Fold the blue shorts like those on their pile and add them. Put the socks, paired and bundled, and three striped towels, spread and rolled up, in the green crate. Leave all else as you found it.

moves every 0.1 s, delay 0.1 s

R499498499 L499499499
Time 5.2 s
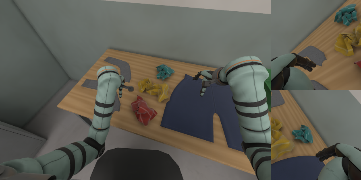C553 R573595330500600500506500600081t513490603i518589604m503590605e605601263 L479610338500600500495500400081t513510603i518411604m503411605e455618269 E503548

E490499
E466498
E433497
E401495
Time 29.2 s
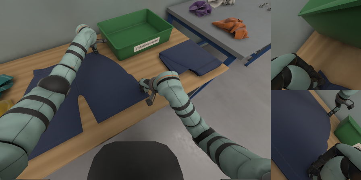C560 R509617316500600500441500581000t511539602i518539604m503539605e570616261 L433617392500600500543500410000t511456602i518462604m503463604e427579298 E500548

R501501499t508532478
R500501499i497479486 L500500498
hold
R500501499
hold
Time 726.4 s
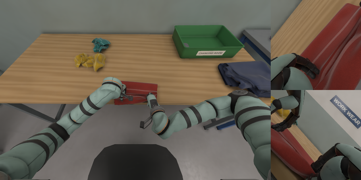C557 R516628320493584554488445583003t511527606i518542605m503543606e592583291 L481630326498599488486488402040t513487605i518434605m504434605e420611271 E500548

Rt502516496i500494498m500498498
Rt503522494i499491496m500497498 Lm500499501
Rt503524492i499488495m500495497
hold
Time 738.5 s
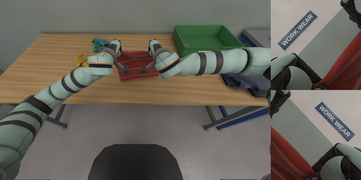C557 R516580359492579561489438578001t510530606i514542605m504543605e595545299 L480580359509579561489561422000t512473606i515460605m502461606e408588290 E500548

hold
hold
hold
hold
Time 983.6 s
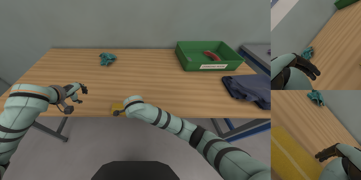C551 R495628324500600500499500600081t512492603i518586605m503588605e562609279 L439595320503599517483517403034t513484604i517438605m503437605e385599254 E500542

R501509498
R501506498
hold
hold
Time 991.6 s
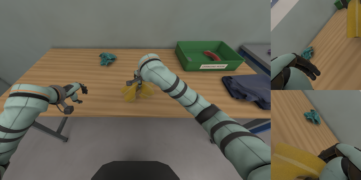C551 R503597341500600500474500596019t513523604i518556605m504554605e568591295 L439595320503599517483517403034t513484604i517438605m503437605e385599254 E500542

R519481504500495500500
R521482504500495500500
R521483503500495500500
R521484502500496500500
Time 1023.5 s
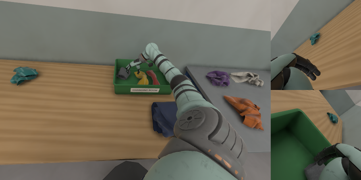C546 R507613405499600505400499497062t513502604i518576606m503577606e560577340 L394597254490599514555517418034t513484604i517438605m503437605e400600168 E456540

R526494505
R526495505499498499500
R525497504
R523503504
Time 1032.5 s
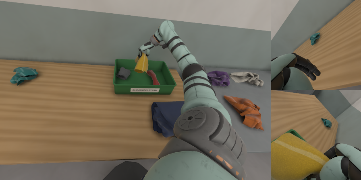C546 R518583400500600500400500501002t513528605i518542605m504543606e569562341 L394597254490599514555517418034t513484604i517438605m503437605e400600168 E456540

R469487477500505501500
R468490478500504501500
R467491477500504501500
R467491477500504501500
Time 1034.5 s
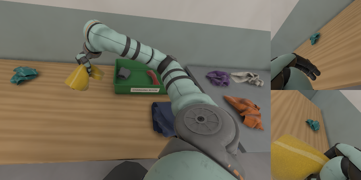C546 R449577347500600500414500551002t513528605i518542605m504543606e540558347 L394597253490599514555517418034t513484604i517438605m503437605e400600168 E456540

R474504472500509501500
R481503477500508500500
R488502484500505500500
R495501492
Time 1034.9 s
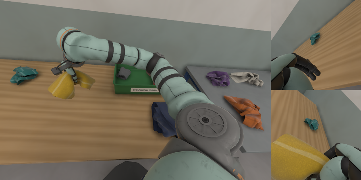C546 R439579336500600500421500562002t512528605i518542605m504543606e526556346 L394597253490599514555517418034t513484604i517438605m503437605e400600168 E456540

hold
R501498500499500501500
hold
hold
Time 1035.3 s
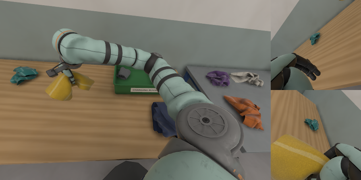C546 R438579335500600500422500562002t512528605i518542605m504543606e524556346 L394597253490599514555517418034t513484604i517438605m503437605e400600168 E456540

hold
hold
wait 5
B500505496
B500513489
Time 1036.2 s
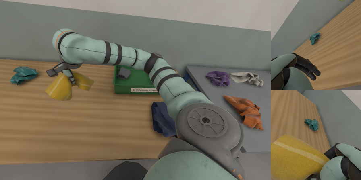C546 R438579335500600499422500562002t512528605i518542605m504543606e524556346 L394597253490599514555517418034t513484604i517438605m503437605e400600168 E456540

B500521483
B500529476
R498498496 B500537470
B500545464
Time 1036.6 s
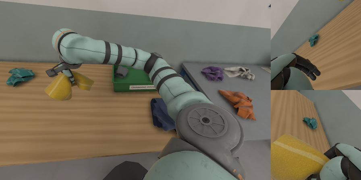C546 R437579335499600499422500562002t512528605i518542605m504543606e523556347 L394596253490599514555517418034t513484604i517438605m503437605e402600168 E456540

B501551459
B501556454
B502560451
B502564448
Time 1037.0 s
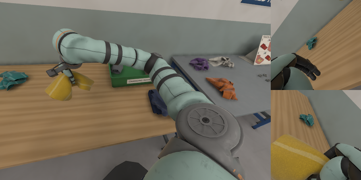C546 R437579335499600499422500562002t512528605i518542605m504543606e523557348 L394597253490599514555517418034t513484604i517438605m503437605e403600169 E456540

B502567445
B502569444
B502569444
B502569444
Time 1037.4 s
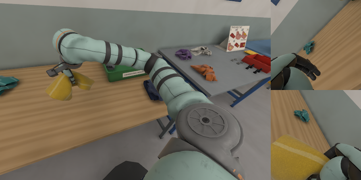C546 R438579335499600499422500562002t512528605i518542605m504543606e523557349 L394597254490599514555517418034t513484604i517438605m503437605e404600169 E456540

B502567445
B502564447
B502560451
B501556455
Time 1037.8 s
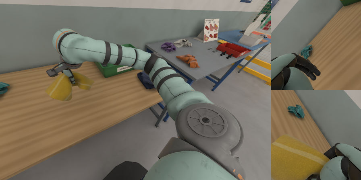C546 R438579336500600500422500562001t512528605i518542605m504543606e524557349 L394597254491599514555517418034t513484604i517438605m503437605e404600169 E456540

B501551459
B501544464
B500537470
B500530476
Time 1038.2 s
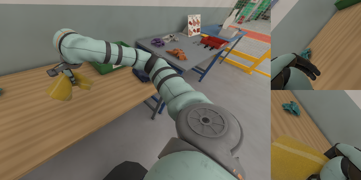C546 R438579336500600500422500562001t512528605i518542605m504543606e525557348 L394597254491599514555517418034t513484604i517438605m503437605e403600170 E456540

B500521482
B500512489
B500505496
hold
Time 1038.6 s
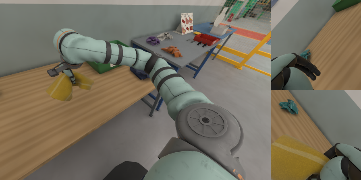C546 R438579336500600500422500562001t512528605i518542605m504543606e525557347 L395597254491599514555517418034t513484604i517438605m503437605e401600169 E456540

hold
hold
hold
hold
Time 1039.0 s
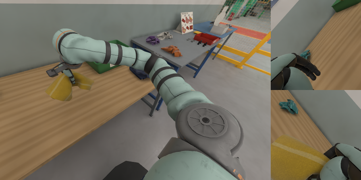C546 R438579335500600499422500562001t512528605i518542605m504543606e524557346 L394597253490599514555517418034t513484604i517438605m503437605e400600168 E456540

hold
hold
hold
hold
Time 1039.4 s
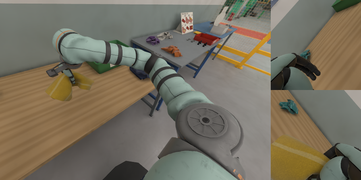C546 R438579335500600499422500562001t512528605i518542605m504543606e524557346 L394597253491599514555517418034t513484604i517438605m503437605e400600168 E456540

E502501
E520502
E550504
E584506
E610507
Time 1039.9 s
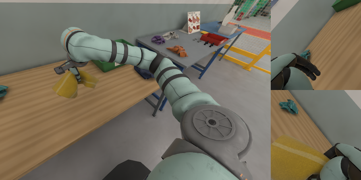C547 R446579340500600499427500568001t512528605i518542605m504543606e533556344 L396596262492599515548517414034t513484604i517438605m503437605e396600176 E461540

E621508
E615508
E591506
E556504
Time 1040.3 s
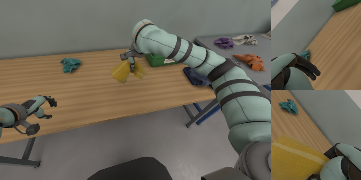C551 R503578352499600500467500594001t512528605i518542605m504543606e582555315 L423595306500599517502517401034t513484604i517438605m503437605e382598231 E489542

hold
hold
hold
hold
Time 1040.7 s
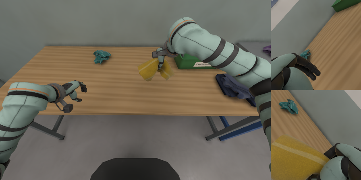C552 R526577349499600500486500599001t512528605i518542605m504543606e596555298 L438595319503599517483517403034t513484604i517438605m503437605e384598253 E500543

hold
hold
R497501495499500500500
R494503491498500500500
R490506487497501499500
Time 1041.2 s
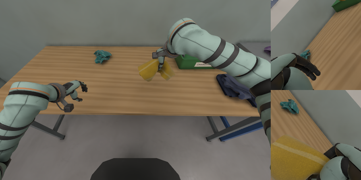C552 R526578348499600499486501599001t512528605i518542605m504543606e596555298 L439595320503599517483517403034t513484604i517438605m503437605e384598254 E500543

R488509485496501499500
R487510485496501500500
R486511486496501500500
R486511486495501499500
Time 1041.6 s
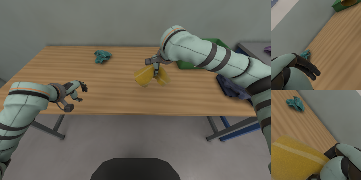C552 R520583342500600493488507599001t512528605i518542605m504543606e593554299 L439595320503599517483517403034t513484604i517438605m503437605e385598254 E500543

R487512487495501499500
R487514489495501500500
R487514490495501500500
R487515491495501499500
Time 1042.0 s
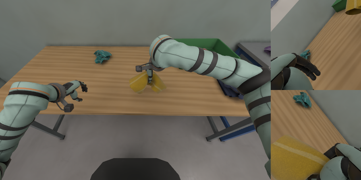C552 R514589337501599486489514598001t512528605i518542605m504543606e588555301 L439595320503599517483517403034t513484604i517438605m503437605e385598254 E500543

R487516492495501499500
R487517495495501500500
R488517497495501500500
R488517499494502500500e485514503
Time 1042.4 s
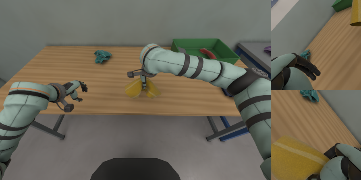C552 R508597334502597478491522597001t512528605i518542605m504543606e583558303 L439595320503599517483517403034t513484604i517438605m503437605e385598254 E500543

R488518500493502500500
R489519501493502500500
R490519502494502500500
R491519503494502500500
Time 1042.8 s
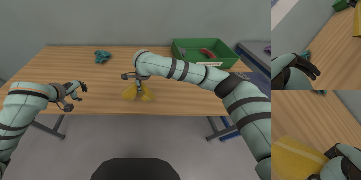C552 R503606334502594467494533594001t512528605i518542605m504543606e576563305 L439595319503599517483517403034t513484604i517438605m503437605e385598254 E500543

R493519505493502500500
R495519507494502500500
R497519509496502500500
R498517512497501500500
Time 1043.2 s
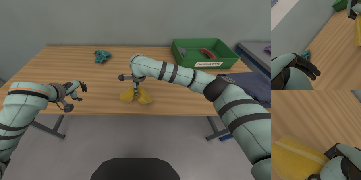C552 R499615337501591458497542591001t511528605i518542605m504543606e570568305 L439595319503599517483517403034t513484604i517438605m503437605e385598254 E500543

R499515515498501500500
R500513516499501500500
R500511518500501500500
R500510520500501500500
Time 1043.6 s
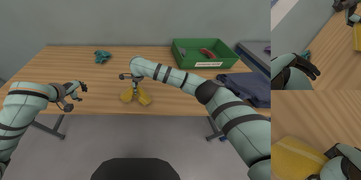C552 R499622344501589454499546589001t511528605i518542605m504543606e564571304 L439595319503599517483517403034t513484604i517438605m503437605e385598254 E500543

R500509520499501501500
R501508519501501501500
R502507520503501500500
R502505521504500500500
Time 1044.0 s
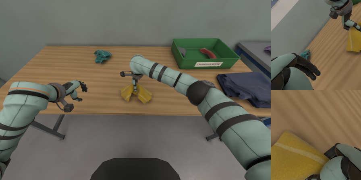C552 R499627353500588453500547588001t511528605i518542605m504543606e557572304 L439595319503599517483517403034t513484604i517438605m503437605e385598254 E500543

R501503520504500500500
R500502516503500500500
R501501510503500500500
R502499505
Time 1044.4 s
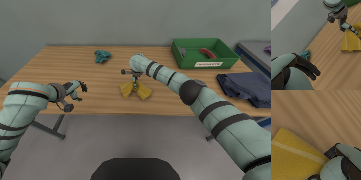C552 R498629361500590456500544590001t511528605i518542605m504543606e549571304 L439595319503599517483517403034t513484604i517438605m503437605e385598254 E500543

hold
hold
hold
hold
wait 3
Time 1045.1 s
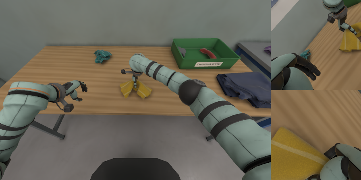C552 R499629362500591458500542591001t511528605i518542605m504543606e549571304 L439595319503599517483517403034t513484604i517438605m503437605e385598254 E500543

hold
L507502501500502500500
L513506504500504500500
L520509507500506500500
L524511509500507500500
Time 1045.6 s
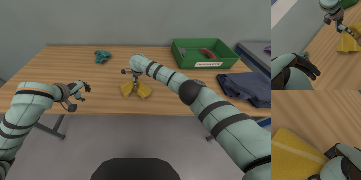C552 R499629363500591458500542591001t511528605i518542605m504543606e549571304 L442597321504599517479517404034t513484604i517438605m503437605e386599255 E500543

L525512510499507501500
L526512510499508500500
L526512509500508500500
L525513509500507500500e520510508
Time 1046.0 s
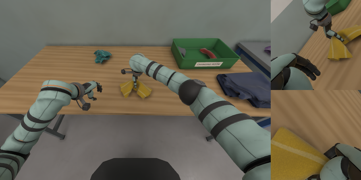C552 R499629362500591458500542591001t511528605i518542605m504543606e549571304 L453603326505599514468515406034t513484604i517438605m503437605e393603260 E500543

L525513509500508500500e519509508
L526512509500508500500e517507509
L526512509500507500500
L525512509500507500500
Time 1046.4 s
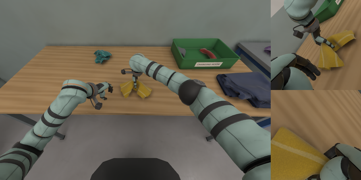C552 R499630363500591458500542591001t511528605i518542605m504543606e548571304 L464610330506599513458514411034t513484604i517438605m503437605e401607264 E500543

L519509507500506500500
L513505504500504500500
L507502501
hold
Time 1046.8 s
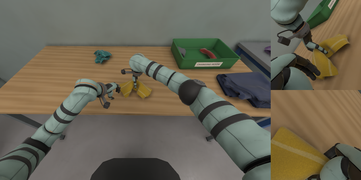C552 R499630362500591458500542591001t511528605i518542605m504543606e548571304 L472614333506599512451514414034t513484604i517438605m503437605e406608267 E500543

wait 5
L500499499
hold
hold
hold
R501498498501500500500t502512496i499494498m500497498 L501498499
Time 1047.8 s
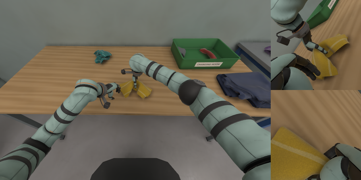C552 R499630362500591458500542591001t511528605i518542605m504543606e548571304 L472614333507599512451514414034t513484604i517438605m503437605e406608267 E500543

R501498498502500500500t501499499i500508501m499510500
R502498498503500500500t501484500i500523501m499520500
R501497498503500501500t501478500i500529500m500523500
R501498498503500501500t501480500i499525498
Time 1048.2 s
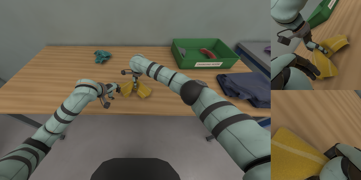C552 R499629362500592461500539592019t512522605i518553608m503555606e550572304 L472614333507599512451514414034t513484604i517438605m503437605e406608267 E500543

R501498498503500500500i499513498m500513499
R501498499503500500500t500496499
R501497499503500500500
R501492500503499500500
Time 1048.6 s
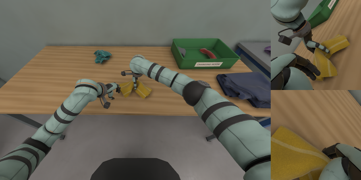C552 R499629363500594465500535594052t513507605i518571605m503571605e553572304 L472614333507599512451514414034t513484604i517438605m503437605e406608267 E500543

R501487501503498500500
R502481502504497500500
R503477502505495501500
R504477500506493501500
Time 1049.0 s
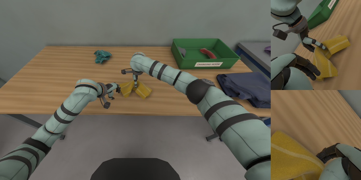C552 R499623364501596471496529596052t513507604i517571605m503572605e556571305 L472614333507599512451514414034t513484604i517438605m503437605e406608267 E500543

R506479497508491501500
R509483492508489502500
R512487487507488502500
R514489483507488502500
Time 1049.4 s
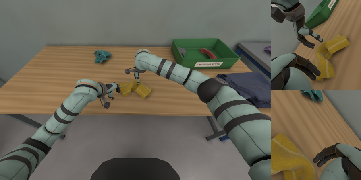C552 R502616362502598483481518597052t513507604i517571605m503572605e565570305 L472614333507599512451514414034t513484604i517438605m503437605e406608267 E500543

R514491480506488502500
R514493479506489502500
R514494479506489502500
R514495479505489502500
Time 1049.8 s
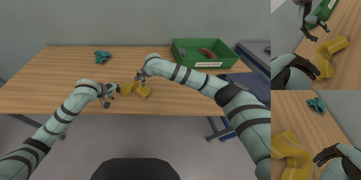C552 R507613356502600493466508594052t513507604i517571605m503572605e580572301 L472614334507599512451514414034t513484604i517438605m503437605e406608267 E500543

R514497478505489502500
R513499477505488503500
R512502478505488503500
R512505478504489503500
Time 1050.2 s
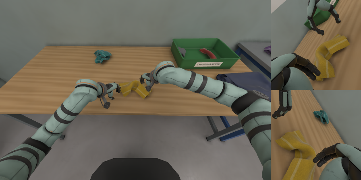C552 R514612345498600503448497586052t513507604i517571605m503572605e593574294 L472614334507599512451514414034t513484604i517438605m503437605e406608267 E500543

R511507479504490503500
R508506484503492502500
R505504489502494501500
R502502494
